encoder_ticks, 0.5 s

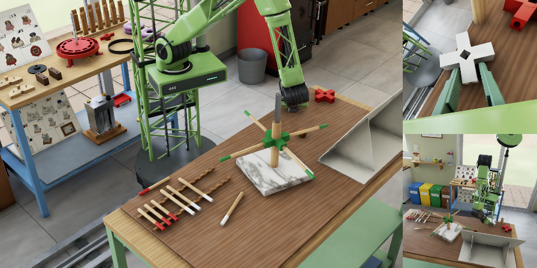R joints -18 45 114 39 60 -162, 606 319 843, -60 38 -70, 54 84 0, 35. Torso joints 588. Base. Camera 2073 -717 1972, -75 31 -58, 41 91 -4
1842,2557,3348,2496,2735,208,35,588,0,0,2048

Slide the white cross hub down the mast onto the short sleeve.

1842,2554,3348,2495,2737,210,1,588,0,0,2048
